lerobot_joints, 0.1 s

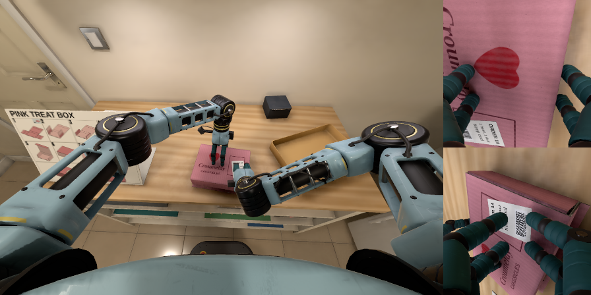R joints 78 31 -116 133 23 -89 -67, 378 -70 84, 62 2 -79, -79 -2 -62, 18, tips 19 -17 131, 19 17 131, -19 16 131, -19 -17 131. L joints 77 1 -98 51 -86 86 40, 491 6 55, -23 4 -97, 96 -17 -24, 88, tips 19 52 131, 19 -52 131, -19 -52 131, -19 52 131. Torso joints 787. Base. Head 0 54. Camera 126 -1 617, 58 0 -81, 0 -100 0
{"right_j1.pos": 78.1, "right_j2.pos": 30.7, "right_j3.pos": -116.3, "right_j4.pos": 133.2, "right_j5.pos": 23.2, "right_j6.pos": -88.5, "right_j7.pos": -67.1, "right_grip.pos": 16, "right_thumb_x.pos": 18.7, "right_thumb_y.pos": -17.0, "right_thumb_z.pos": 130.8, "right_index_x.pos": 18.6, "right_index_y.pos": 16.8, "right_index_z.pos": 131.2, "right_middle_x.pos": -18.6, "right_middle_y.pos": 16.2, "right_middle_z.pos": 131.0, "right_ring_x.pos": -18.6, "right_ring_y.pos": -17.0, "right_ring_z.pos": 131.3, "left_j1.pos": 76.7, "left_j2.pos": 0.6, "left_j3.pos": -97.6, "left_j4.pos": 50.6, "left_j5.pos": -86.5, "left_j6.pos": 85.8, "left_j7.pos": 40.3, "left_grip.pos": 78, "left_thumb_x.pos": 18.9, "left_thumb_y.pos": 51.8, "left_thumb_z.pos": 131.4, "left_index_x.pos": 18.6, "left_index_y.pos": -52.0, "left_index_z.pos": 131.0, "left_middle_x.pos": -18.6, "left_middle_y.pos": -51.9, "left_middle_z.pos": 131.0, "left_ring_x.pos": -18.6, "left_ring_y.pos": 51.9, "left_ring_z.pos": 131.2, "t1.pos": 786.8, "forward.pos": 0.0, "left.pos": 0.0, "turn_left.pos": 0.0, "pan.pos": 0.1, "tilt.pos": 54.4}

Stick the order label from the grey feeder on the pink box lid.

{"right_j1.pos": 77.7, "right_j2.pos": 30.5, "right_j3.pos": -116.7, "right_j4.pos": 132.7, "right_j5.pos": 22.8, "right_j6.pos": -88.4, "right_j7.pos": -66.9, "right_grip.pos": 15, "right_thumb_x.pos": 18.7, "right_thumb_y.pos": -16.6, "right_thumb_z.pos": 131.0, "right_index_x.pos": 18.6, "right_index_y.pos": 16.5, "right_index_z.pos": 130.5, "right_middle_x.pos": -18.6, "right_middle_y.pos": 15.9, "right_middle_z.pos": 130.6, "right_ring_x.pos": -18.6, "right_ring_y.pos": -17.1, "right_ring_z.pos": 131.0, "left_j1.pos": 76.3, "left_j2.pos": 1.6, "left_j3.pos": -98.3, "left_j4.pos": 52.9, "left_j5.pos": -87.8, "left_j6.pos": 83.8, "left_j7.pos": 41.7, "left_grip.pos": 65, "left_thumb_x.pos": 18.1, "left_thumb_y.pos": 51.0, "left_thumb_z.pos": 131.3, "left_index_x.pos": 18.6, "left_index_y.pos": -47.2, "left_index_z.pos": 132.0, "left_middle_x.pos": -18.6, "left_middle_y.pos": -49.4, "left_middle_z.pos": 132.0, "left_ring_x.pos": -18.6, "left_ring_y.pos": 51.9, "left_ring_z.pos": 131.2, "t1.pos": 786.1, "forward.pos": 0.0, "left.pos": 0.0, "turn_left.pos": 0.0, "pan.pos": 0.1, "tilt.pos": 54.4}
